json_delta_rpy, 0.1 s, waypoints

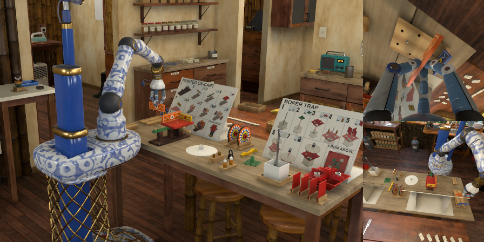R 546 210 110, 0 0 -100, 100 0 0, 5, tips 0 -15 147, 7 5 146, -7 5 146. Base. Camera -1135 -1700 751, 67 68 -28, 71 -70 1

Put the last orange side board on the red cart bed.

{"arm": {"position": {"x": -24.6, "y": -10.7, "z": 51.7}, "rotation": {"roll": -0.1, "pitch": 0.3, "yaw": -0.1}, "grip": 0.00, "thumb": {"thumb_x": 0.0, "thumb_y": 5.5, "thumb_z": -3.0}, "index": {"index_x": -3.7, "index_y": -3.7, "index_z": -3.5}, "middle": {"middle_x": 4.9, "middle_y": -4.0, "middle_z": -3.0}}, "base": {"forward": 0.0, "left": 0.4, "turn_left": 0.0}}
